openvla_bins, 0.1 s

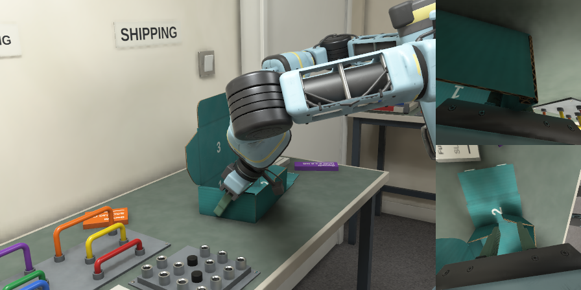R 146 29 1295, 19 96 20, 89 -9 -45, 36. L 11 158 1115, -46 76 47, -45 25 -85, 25. Base. Camera 1265, -4 -97 -26

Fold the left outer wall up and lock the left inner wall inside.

130 126 134 133 162 138 8 128 128 127 122 127 130 78 128 128 128
